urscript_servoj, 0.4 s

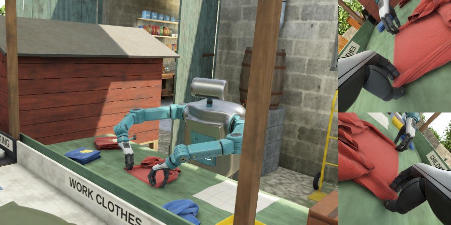R joints 96 38 -87 77 111 -51 -42, 628 -133 16, 4 8 -100, 34 94 9, 30, tips 15 25 124, 21 69 125, 4 70 125. L joints 103 35 -99 70 122 -48 -48, 645 137 16, 3 -7 -100, -35 93 -8, 30, tips 15 -24 124, 21 -68 125, 4 -70 125. Torso joints 167. Base. Camera 1740 1305 718, -68 -70 -20, -72 69 6
servoj([1.6832, 0.6627, -1.5253, 1.3370, 1.9292, -0.8897, -0.7359]) # right
rq_move(176) # right
set_thumb([0.015, 0.025, 0.124]) # right
set_index([0.021, 0.069, 0.125]) # right
set_middle([0.004, 0.070, 0.125]) # right
servoj([1.8054, 0.6045, -1.7292, 1.2209, 2.1318, -0.8402, -0.8419]) # left
rq_move(176) # left
set_thumb([0.015, -0.024, 0.124]) # left
set_index([0.021, -0.068, 0.125]) # left
set_middle([0.004, -0.070, 0.125]) # left
set_torso([0.167])
set_base([0.000, 0.000, 0.0000])

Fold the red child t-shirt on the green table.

servoj([1.6669, 0.6646, -1.5117, 1.3353, 1.9410, -0.8752, -0.7548]) # right
rq_move(255) # right
set_thumb([0.017, 0.050, 0.116]) # right
set_index([0.020, 0.052, 0.120]) # right
set_middle([0.004, 0.061, 0.122]) # right
servoj([1.7901, 0.6067, -1.7158, 1.2210, 2.1402, -0.8281, -0.8577]) # left
rq_move(255) # left
set_thumb([0.017, -0.045, 0.119]) # left
set_index([0.021, -0.054, 0.122]) # left
set_middle([0.004, -0.061, 0.123]) # left
set_base([0.000, 0.000, -0.0001])
